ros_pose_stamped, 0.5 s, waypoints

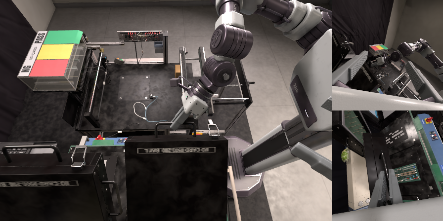R 586 98 722, 57 47 -67, 1 -82 -57, 9. L 361 211 996, 69 -71 -17, -72 -69 -1, 104. Camera 604 317 1264, 0 -46 -89, -100 2 -1
right_pose: {position: {x: 0.5863, y: 0.0976, z: 0.7221}, orientation: {x: -0.910, y: 0.087, z: -0.287, w: 0.285}}
right_gripper: {position: 0.0089}
left_pose: {position: {x: 0.3611, y: 0.2110, z: 0.9959}, orientation: {x: 0.703, y: -0.303, z: 0.594, w: 0.246}}
left_gripper: {position: 0.1040}

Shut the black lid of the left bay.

right_pose: {position: {x: 0.5841, y: 0.0481, z: 0.6049}, orientation: {x: -0.894, y: 0.105, z: -0.268, w: 0.344}}
right_gripper: {position: 0.0002}
left_pose: {position: {x: 0.3614, y: 0.2106, z: 0.9959}, orientation: {x: 0.703, y: -0.303, z: 0.594, w: 0.246}}
